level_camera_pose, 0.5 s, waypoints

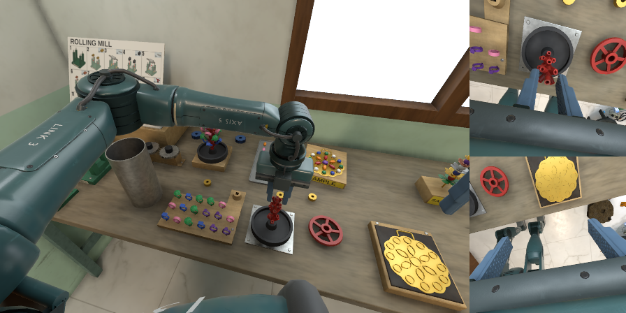R 382 260 169, 0 100 0, 96 0 -27, 110. L 104 404 310, 1 100 0, 97 0 -25, 26. Base. Head 16 41. Camera 546, 0 66 75, 100 0 0
R596565292500600500596500473110 L526601328501600500597500475026 B500500500 E500500

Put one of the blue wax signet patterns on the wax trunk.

L523594327502600507597499475026
